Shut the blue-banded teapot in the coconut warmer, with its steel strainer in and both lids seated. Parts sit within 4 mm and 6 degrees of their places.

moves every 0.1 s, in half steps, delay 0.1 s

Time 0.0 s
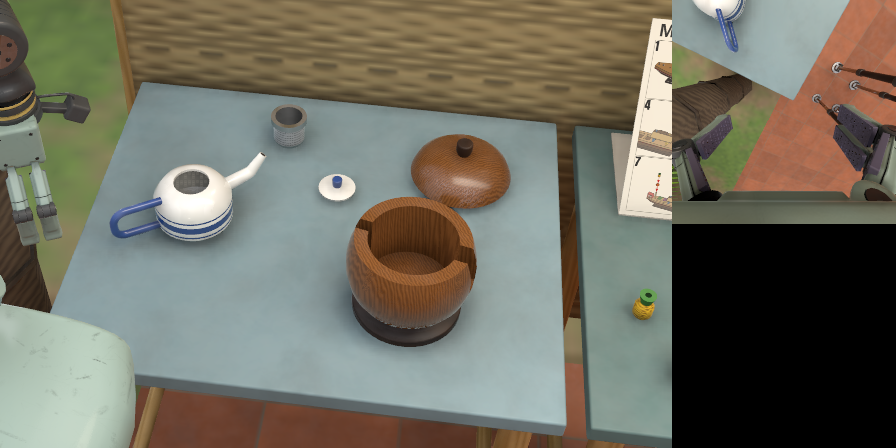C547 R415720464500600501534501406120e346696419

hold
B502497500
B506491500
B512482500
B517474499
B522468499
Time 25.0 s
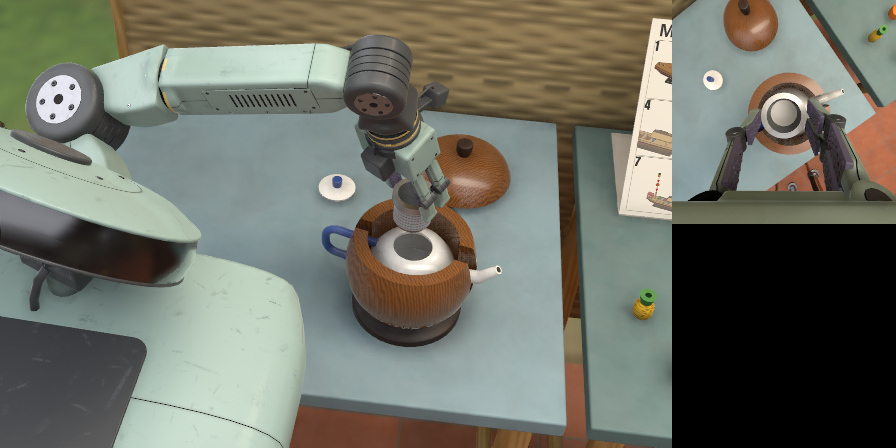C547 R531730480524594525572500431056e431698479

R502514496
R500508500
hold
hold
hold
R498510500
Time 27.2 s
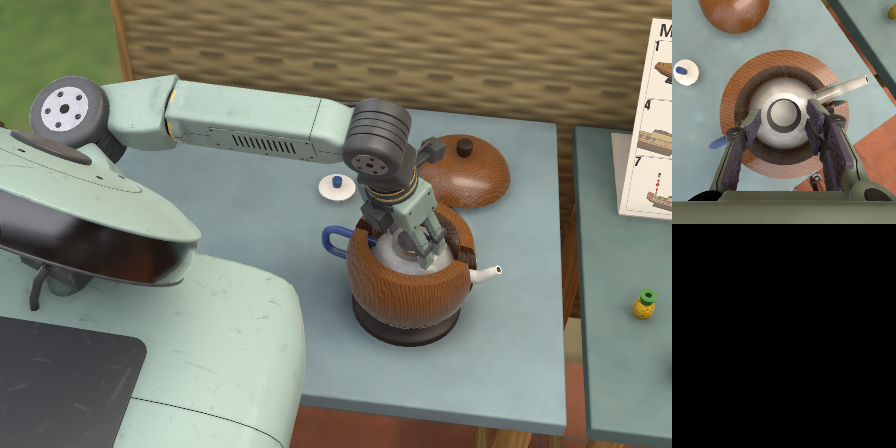C547 R531749479524594525572500430057e429705481

hold
hold
hold
hold
hold
R498468502
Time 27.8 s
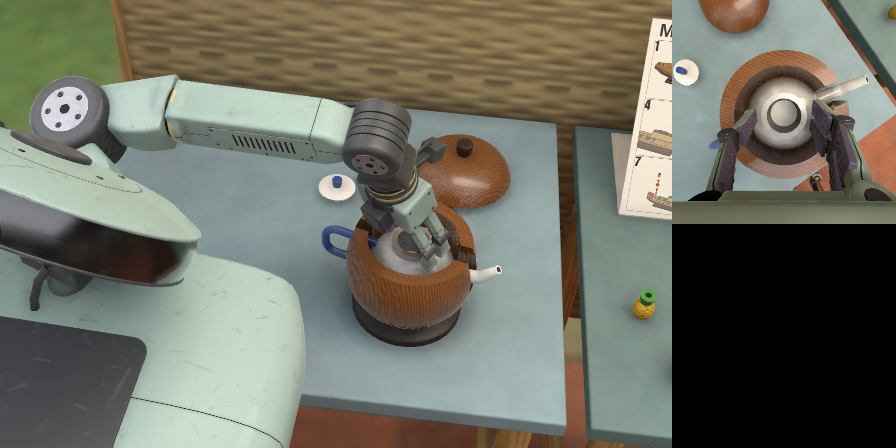C547 R531749479524594525572500430069e429705481

R494442512500498500490
R479448547502490498500e482492491
R464468583502482498482
R455482603502478496500
R453488603504478498488
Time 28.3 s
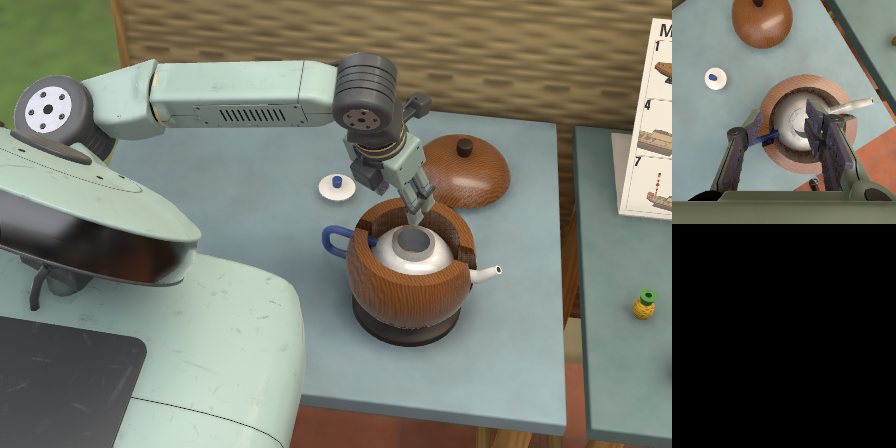C547 R525738494523593529579499438050e423704479

R453502603506478498500
R455520599506480498492
R459540593506482498500
R464558583504482498500
R468574573504484498500
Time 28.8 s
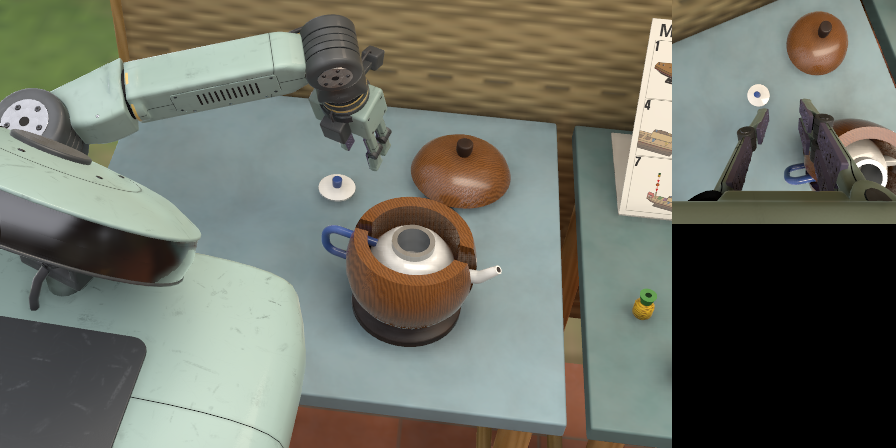C547 R513745520519592536589500454039e416709477

R472582563504486498500
R477576549504490498500e486546504
R483562538504492498500
R489548528
R494528516502496500500
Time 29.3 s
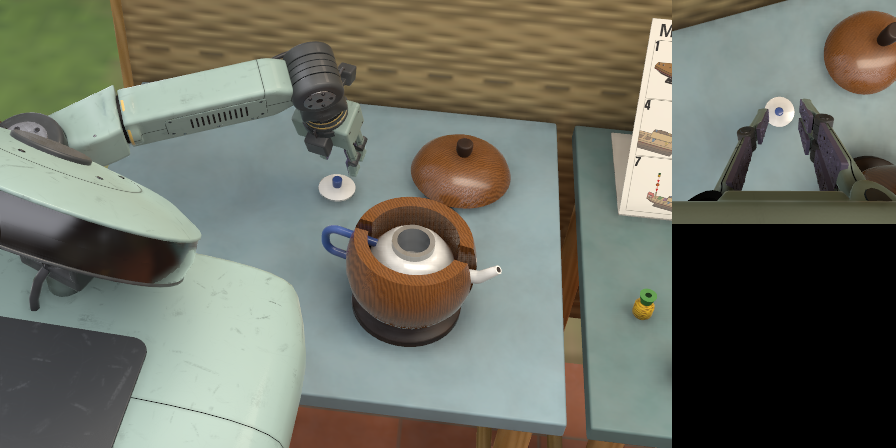C547 R507763533517590539592500462039e413719478

R496514508
R498506504
hold
hold
hold
R500520500
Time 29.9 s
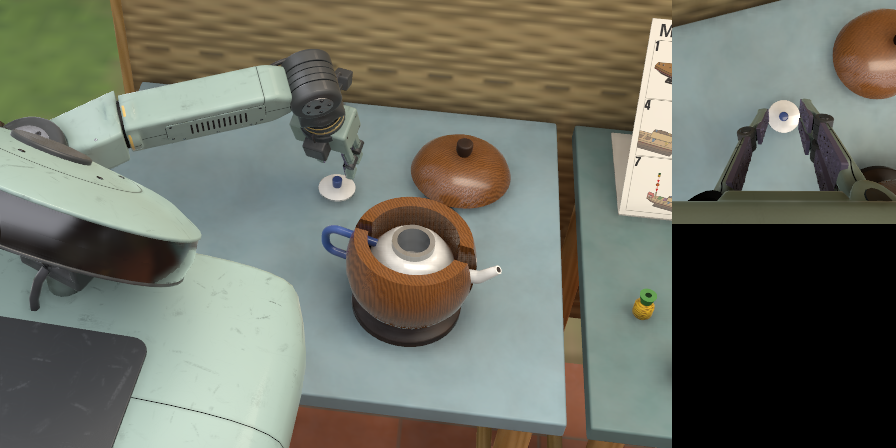C547 R507765534516590540593500463039e413720478

R500538500
R500542500
R498536500
R498524500
R500514500
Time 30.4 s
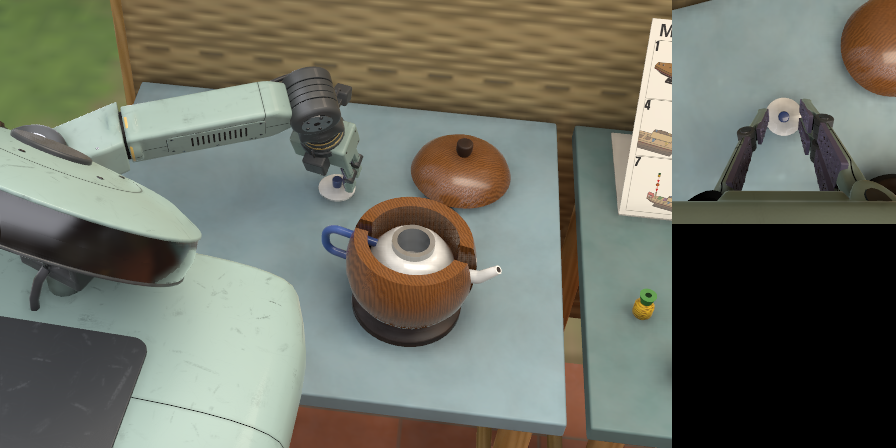C547 R506774534516590540593500463039e412724479

hold
R500502500
hold
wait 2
R500500498500500500470
hold
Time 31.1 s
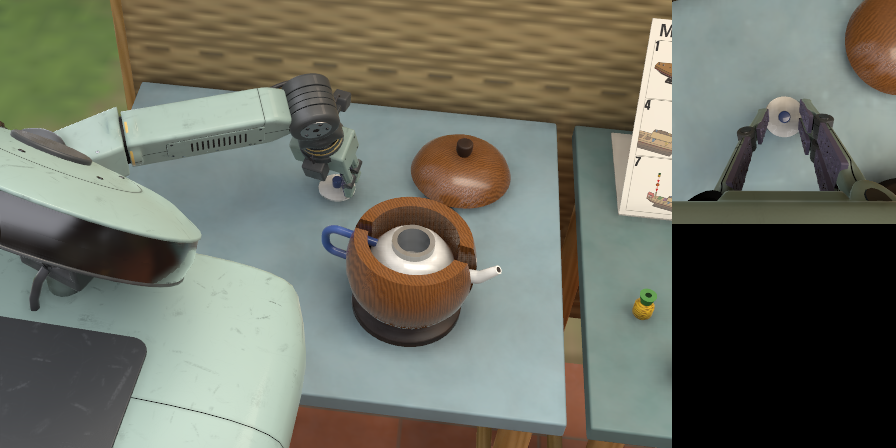C547 R506775534516590540593500463038e412725479

R500500500
hold
hold
hold
hold
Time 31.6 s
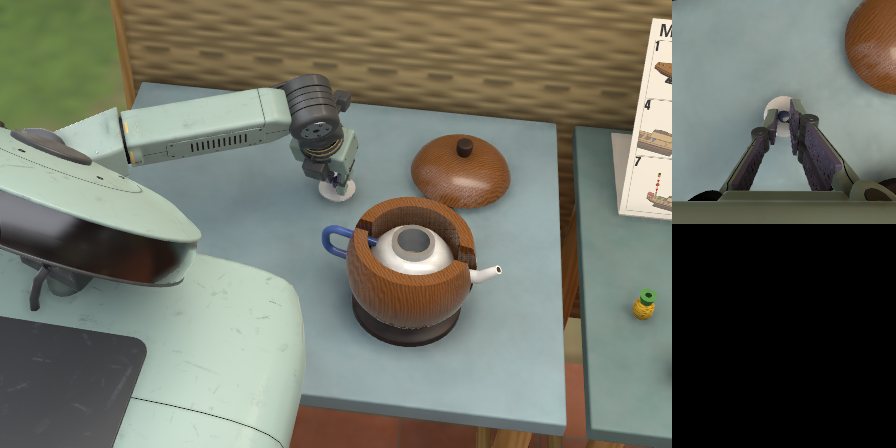C547 R506775534516590540593500463014e412725479

hold
R500488500
R500468500
R504448488500502500500
R513432470500506500500
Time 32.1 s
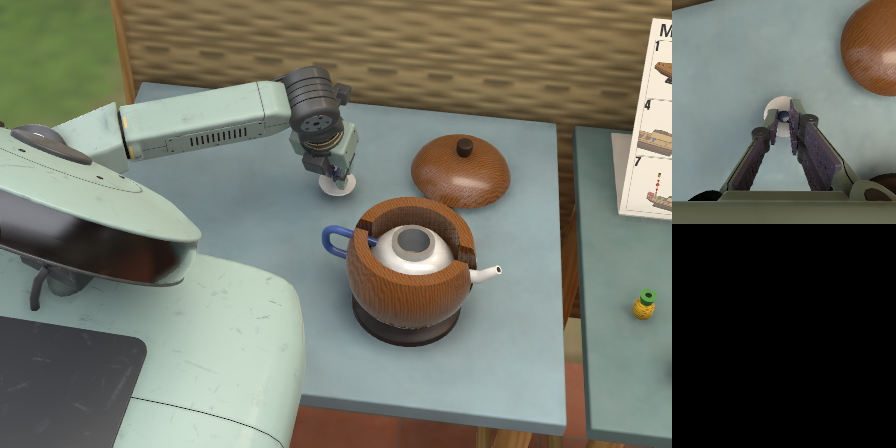C547 R506771534516590540593500463014e412723479

R521420455500510500500
R528418443500512500504
R530420437500512500500
R530422437498514500500
R534426431498516500500
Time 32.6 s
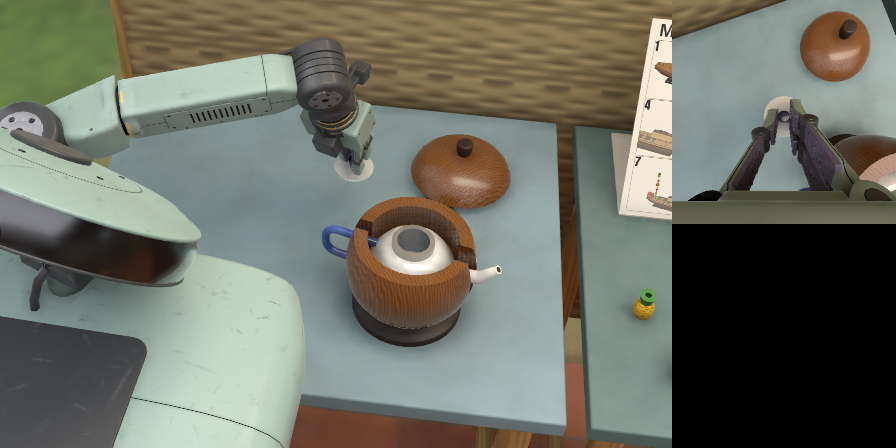C547 R514748518521590538588500453014e414710477

R536432425500516500500
R538446419500516500500
R541460411498518500500e528478505
R543476409498520500500e532488509
R543494411500518500500
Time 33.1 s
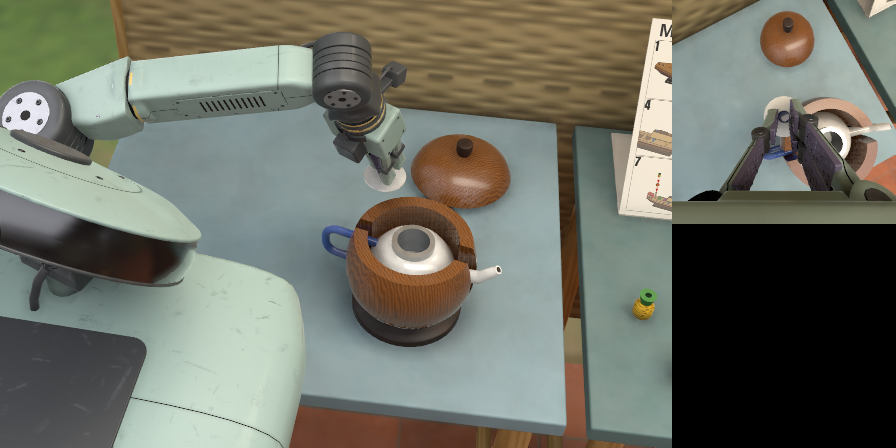C547 R524734496527590534579500439014e420703477

R540506417500518500500
R534510429498516500500
R524512449498512500500
R511516474
R504516492
